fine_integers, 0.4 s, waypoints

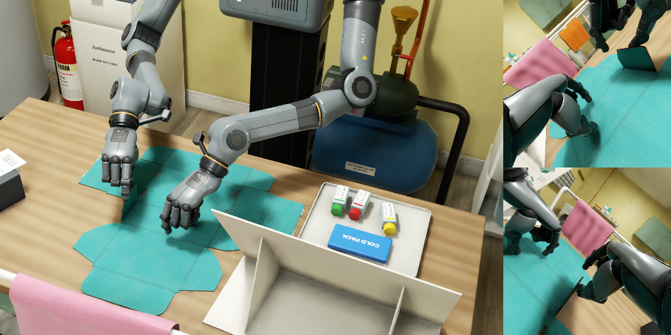R 681 -120 76, 39 11 -91, 87 27 40, 18, tips 19 25 122, 26 75 125, 6 44 75, -13 40 67. L 687 17 26, 20 -6 -98, -92 35 -20, 27, tips 15 -16 124, 26 -75 125, 6 -44 75, -13 -40 67. Base. Camera 1553 477 1001, -73 -25 -64, -36 93 3
68128,-11995,7579,16897,22941,4772,1806,1869,2461,12242,2606,7481,12517,560,4353,7477,-1310,4029,6693,68687,1739,2608,-17085,24711,-2431,2691,1455,-1589,12375,2605,-7476,12521,560,-4384,7510,-1308,-4003,6674,0,0,0

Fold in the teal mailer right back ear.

68924,-10225,4141,18350,22458,3884,2041,2721,2196,12308,2582,7496,12518,560,4348,7549,-1312,4028,6703,69098,1347,1221,-17211,24701,-2548,2540,2361,-1790,12401,2572,-7498,12522,560,-4386,7521,-1311,-3990,6718,16,0,47
